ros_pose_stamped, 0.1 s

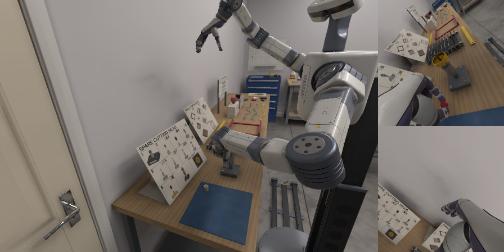R 564 3 648, 0 0 -100, 100 0 0, 96, tips 15 -12 123, 21 106 124, 4 106 125, -13 107 122, -28 104 102. L 435 215 140, 1 -5 -100, -26 96 -5, 3, tips 15 -34 124, 16 -57 125, 6 -45 63, -10 -42 56, -22 -42 51. Camera 293 946 630, 37 -85 -37, -93 -37 -5
right_pose: {position: {x: 0.5641, y: 0.0033, z: 0.6479}, orientation: {x: 0.707, y: 0.707, z: 0.000, w: 0.000}}
right_gripper: {position: 0.0960}
right_thumb: {thumb_x: 0.0150, thumb_y: -0.0120, thumb_z: 0.1231}
right_index: {index_x: 0.0211, index_y: 0.1056, index_z: 0.1242}
right_middle: {middle_x: 0.0039, middle_y: 0.1063, middle_z: 0.1253}
right_ring: {ring_x: -0.0125, ring_y: 0.1067, ring_z: 0.1216}
right_little: {little_x: -0.0281, little_y: 0.1044, little_z: 0.1022}
left_pose: {position: {x: 0.4349, y: 0.2152, z: 0.1396}, orientation: {x: -0.133, y: 0.991, z: -0.025, w: 0.003}}
left_gripper: {position: 0.0026}
left_thumb: {thumb_x: 0.0154, thumb_y: -0.0337, thumb_z: 0.1237}
left_index: {index_x: 0.0162, index_y: -0.0572, index_z: 0.1245}
left_middle: {middle_x: 0.0063, middle_y: -0.0453, middle_z: 0.0629}
left_ring: {ring_x: -0.0101, ring_y: -0.0420, ring_z: 0.0561}
left_little: {little_x: -0.0219, little_y: -0.0416, little_z: 0.0508}

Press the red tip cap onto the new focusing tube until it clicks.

right_pose: {position: {x: 0.5643, y: 0.0031, z: 0.6479}, orientation: {x: 0.706, y: 0.708, z: 0.000, w: 0.000}}
left_pose: {position: {x: 0.4323, y: 0.1682, z: 0.1646}, orientation: {x: -0.133, y: 0.991, z: -0.026, w: 0.002}}
left_gripper: {position: 0.0000}
left_thumb: {thumb_x: 0.0161, thumb_y: -0.0401, thumb_z: 0.1220}
left_index: {index_x: 0.0168, index_y: -0.0515, index_z: 0.1232}
left_middle: {middle_x: 0.0062, middle_y: -0.0454, middle_z: 0.0629}
left_ring: {ring_x: -0.0105, ring_y: -0.0416, ring_z: 0.0566}
left_little: {little_x: -0.0215, little_y: -0.0418, little_z: 0.0505}
